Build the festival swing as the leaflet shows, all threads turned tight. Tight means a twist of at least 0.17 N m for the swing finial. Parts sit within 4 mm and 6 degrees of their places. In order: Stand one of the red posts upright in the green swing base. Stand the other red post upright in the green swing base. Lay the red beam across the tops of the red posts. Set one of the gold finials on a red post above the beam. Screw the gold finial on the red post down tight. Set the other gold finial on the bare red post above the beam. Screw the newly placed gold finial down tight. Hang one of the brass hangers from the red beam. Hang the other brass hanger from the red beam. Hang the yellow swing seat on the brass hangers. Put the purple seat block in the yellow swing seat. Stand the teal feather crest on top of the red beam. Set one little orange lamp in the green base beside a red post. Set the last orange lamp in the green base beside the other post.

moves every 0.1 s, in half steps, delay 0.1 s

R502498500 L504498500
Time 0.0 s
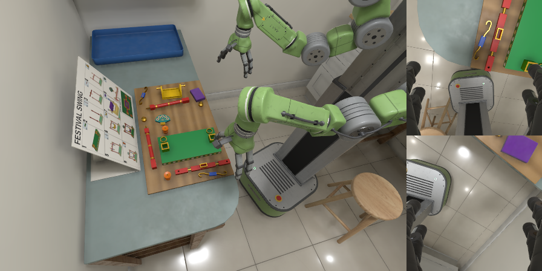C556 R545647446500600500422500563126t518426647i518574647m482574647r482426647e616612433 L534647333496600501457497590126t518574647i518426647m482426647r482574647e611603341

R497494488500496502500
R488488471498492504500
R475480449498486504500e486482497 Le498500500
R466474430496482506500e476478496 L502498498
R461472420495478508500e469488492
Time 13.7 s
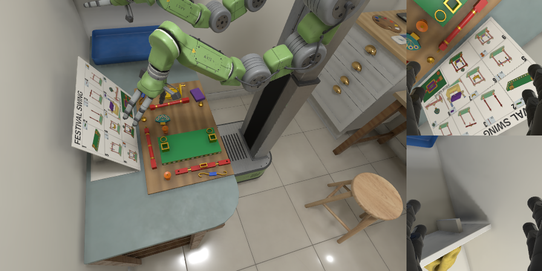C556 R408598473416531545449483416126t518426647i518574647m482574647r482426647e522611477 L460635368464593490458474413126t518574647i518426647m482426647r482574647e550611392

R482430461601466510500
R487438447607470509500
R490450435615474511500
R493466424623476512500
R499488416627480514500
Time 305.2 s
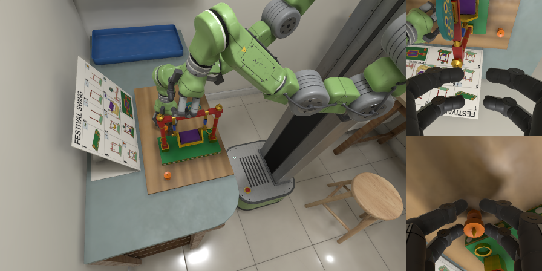C556 R472691391496598483597500475011t518486645i518513644m482519646r482480646e546618430 L489614353466594499527509404023t519520630i518481630m482481630r482519630e577594354

R502468504t500507497m500481493
R502446504500498500500t500503499i500496498
R502436500500494500500t500499500i500502501m500486495r500514495
R499452480502474500500t500492503i500511504m500497499r500503499
R493476456502454500500t500492503i500511504
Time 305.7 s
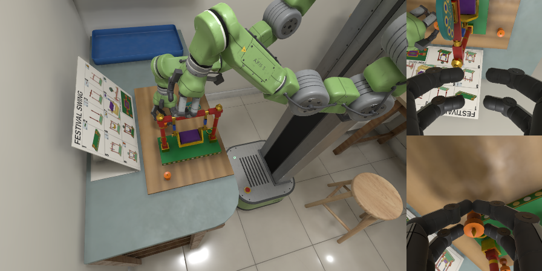C556 R472680391496599483598500480000t518491643i518506641m482518646r482480646e546618430 L489614353466594499527509404023t519520630i518481630m482481630r482519630e577594354

R490496444500446500500t500498501i500503501m500491497r500509497
R490510444500448498500t500506497i500492496m500484494r500516494
R493512456500460500500t500509496i500487495m500481493r500519493
R496506470498472502500
R501502486498484500500t500503499i500496499
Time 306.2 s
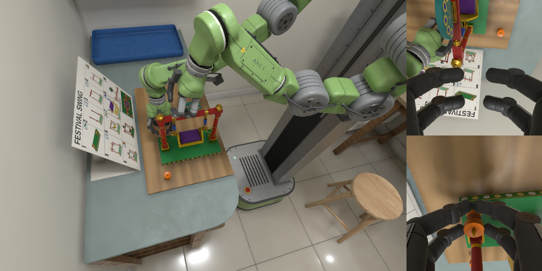C556 R469681378504599484597499523000t518492642i518505641m482518646r482480645e536607422 L488614353466594499527509404023t519520630i518481630m482481630r482519630e577594355

Rt500499501i500501501m500486495r500514496
Rt500493503i500511504m500496499r500504499
Rt500492503i500511504m500497499r500503500
Rt500498501i500503501m500491497r500510497
Rt500506497i500491496m500483494r500517494
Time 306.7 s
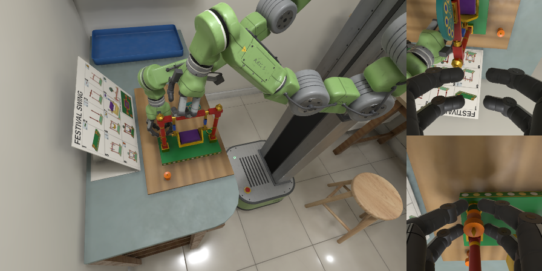C556 R469681376505599484596499528012t518485645i518513645m482519646r482479646e534604420 L489614353466594499527509404023t519520630i518481630m482481630r482519630e577594355

Rt500509497i500488495m500481493r500519493
R504506502t500506497
R504518500t500503499i500496499
R504522500t500498501i500503501m500488496r500513496
R504518500t500492503i500512504m500497499r500503499
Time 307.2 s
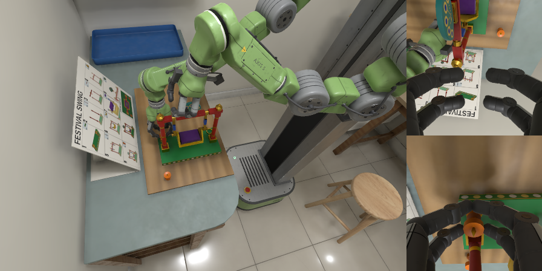C556 R469684376505599484596499528000t518492642i518505641m482518646r482480646e534604420 L489614353466594499527509404023t519520630i518481630m482481630r482519630e577594354

R504512502i500511504
R504504502500500502500t500498500i500503501m500491497r500509497
Rt500506497i500491496m500484494r500516494
Rt500509497i500487495m500481493r500518494
Rr500518494
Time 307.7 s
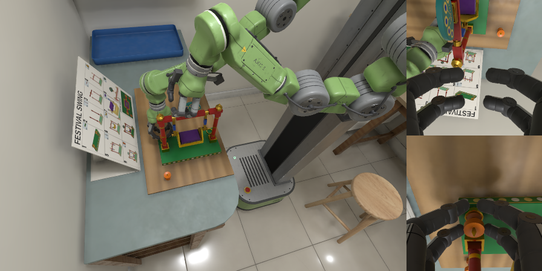C556 R469686376505599484596500528003t518489643i518509642m482519646r482480645e533603419 L489614353466594499527509404023t519520630i518481630m482481630r482519630e577594355

Rt500503499i500496498
Rt500499500i500501500m500486495r500514495
Rt500491503i500511504m500496499r500504499
Rt500484504i500519506m500505501r500496501
Rt500485503i500518505m500507501r500494501
Rm500507501r500494501
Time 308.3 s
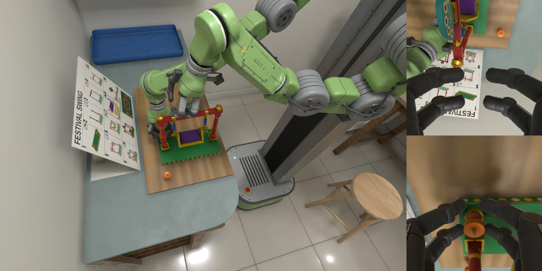C556 R469686376505599484596500528022t518480646i518518646m482521646r482478646e533603419 L489614353466594499527509404023t519520630i518481630m482481630r482519630e577594355

Rm500504500
Ri500502500m500501500r500499500
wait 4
R502496502
hold
hold
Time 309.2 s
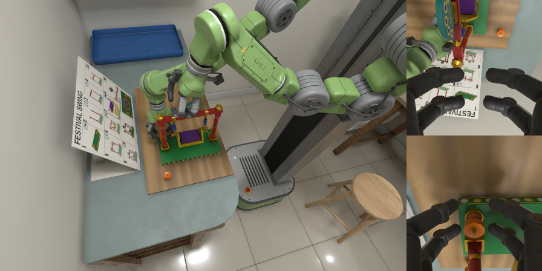C556 R469686376505599484596500528035t518474646i518525647m482526647r482474647e533603419 L489614353466594499527509404023t519520630i518481630m482481630r482519630e577594355

hold
Lt500504505i500496505m500495505r500504505
Lt500516513i500481514m500481514r500519514
Lt500535517i500461517m500461517r500539517
Lt500544511i500458511m500457511r500543511
Lt500535503i500466502m500465502r500535502
